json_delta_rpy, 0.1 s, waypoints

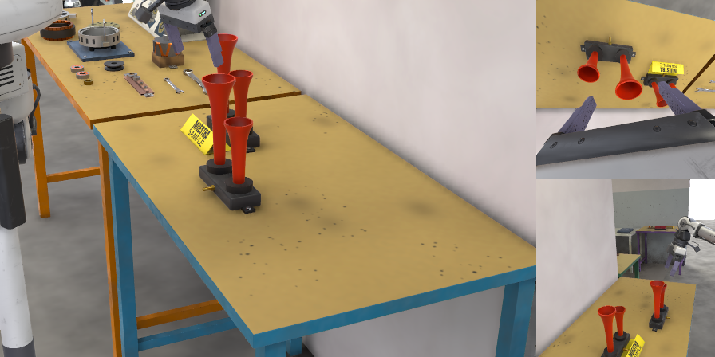R 722 -38 310, 34 -3 -94, 15 99 3, 110. Base. Camera -636 -1184 826, 74 53 -41, 58 -81 1

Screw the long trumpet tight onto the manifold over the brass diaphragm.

{"done": true}
